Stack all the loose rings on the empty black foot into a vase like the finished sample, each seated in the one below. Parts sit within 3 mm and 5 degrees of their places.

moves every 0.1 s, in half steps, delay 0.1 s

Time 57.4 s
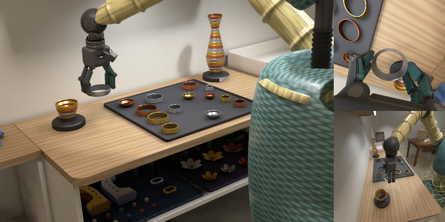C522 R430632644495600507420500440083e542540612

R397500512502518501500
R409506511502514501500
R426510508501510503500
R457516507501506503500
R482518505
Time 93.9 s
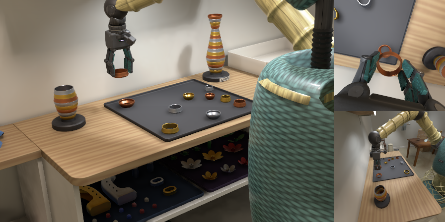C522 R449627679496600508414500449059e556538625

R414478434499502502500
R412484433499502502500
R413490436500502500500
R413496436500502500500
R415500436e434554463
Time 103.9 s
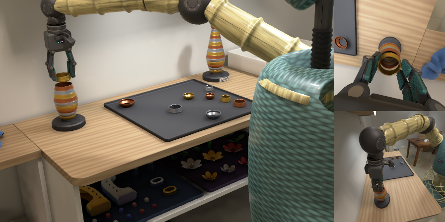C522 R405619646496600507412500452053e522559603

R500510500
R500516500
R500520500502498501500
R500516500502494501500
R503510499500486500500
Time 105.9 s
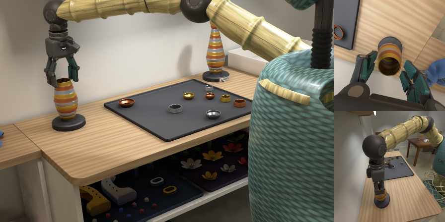C522 R406624646494600507423500436069e523559605

R534472478
R551472480500500500497e551430504
R572480496498502499500
R592492516
R600498526498502499500
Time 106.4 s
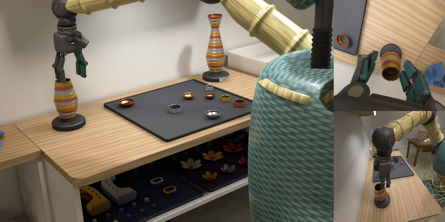C522 R419619643494600507423500437066e539539606

R601500529500502500500
R599512528500504500500
R599524528e572458525
R596534527499504497500e567468527
R593542528499504497500
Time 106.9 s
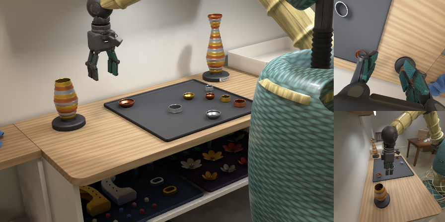C522 R443622650493600507421499438066e556526610

R591546527501504498500
R590548524501504498500
R590548524498504499500
R588550523
R588550525500502500500e549490523
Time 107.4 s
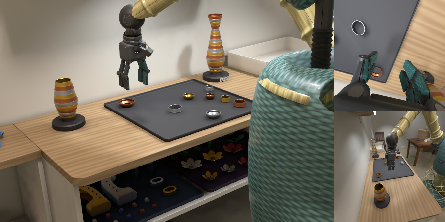C522 R471636657494600507419499441066e574519617

R588548525501504498500e547492522
R590544524e546494519
R587542522501502498500e545494517
R577538520500502500500e539496516
R560534517e528498515
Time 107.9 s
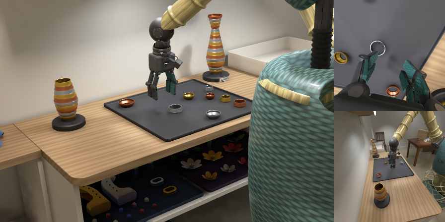C522 R492647663495600508418500443066e585518621

R537528510e511502510
R515524505e497506505
R503512499e495504502
R502504501e497500501
R502498501500502500500
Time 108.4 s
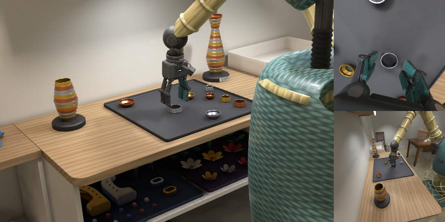C522 R501654665495600507417500444066e588518624

hold
R496502498
R496510498
R499518497
R501524498
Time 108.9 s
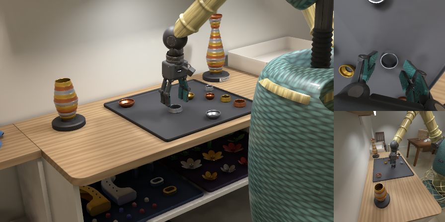C522 R501655666495600507417500444066e587519624

R500524500
R498518499
R500510500
R500504500
hold
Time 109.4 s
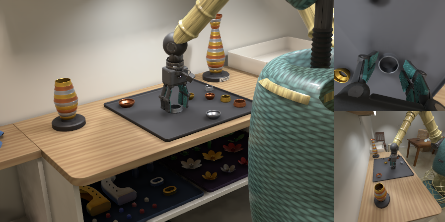C522 R501660665495600507417500444066e584520625

R501500498500500500479
hold
hold
hold
R498498499
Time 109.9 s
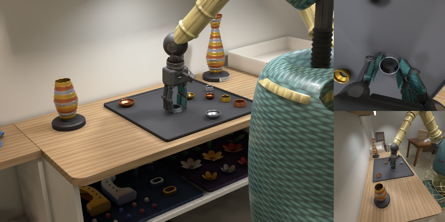C522 R501660665495600507417500444047e584520625

R498484499
R498468499500500500497e518490495
R494448499e522486490
R482438496e516484485
R452442489e491492482
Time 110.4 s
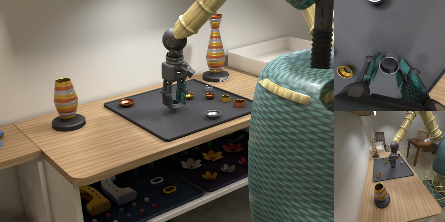C522 R501654665495600507417500444047e587518623

R423452484e462502482
R407456481501502498500e447508482
R407452481500504500500
R408446480500504500500
R407444481
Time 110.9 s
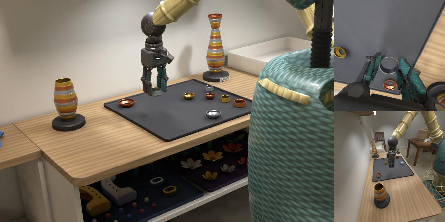C522 R481640662495600507416500445047e579518618

R404446480500502500500
R405448481499504502500
R408446480501504503500e445522481
R408448480
R405452481500504500500
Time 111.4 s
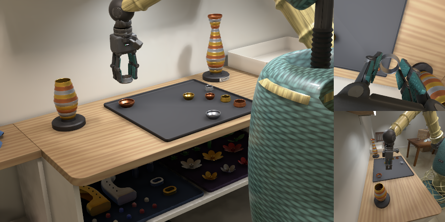C522 R456625657496600507414500448047e563523612

R401458481500504500500
R397470479
R397484479501502503500
R395496480501504503500
R395500480
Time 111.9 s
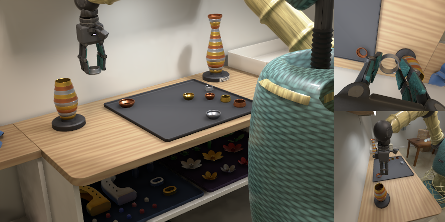C522 R427615651496600507413500451047e538539605

R405504481500502500500
R423504486
R446502493
R467500496
R486500498
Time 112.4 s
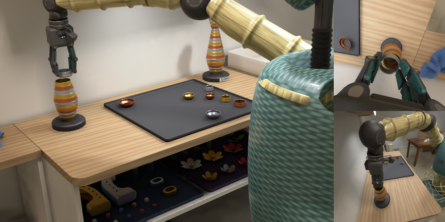C522 R407615647496600507412500452047e522558602

hold
hold
hold
hold
R502508501
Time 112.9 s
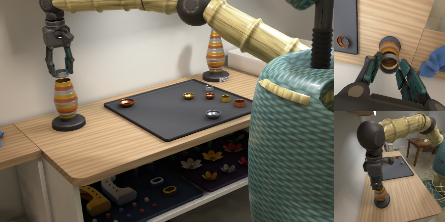C522 R405615646496600508412500452047e521560601

R504514502502500501500
R505518503502498501500
R504516502500494500500
R500512500500486500500
R498508499500480500500e505500513
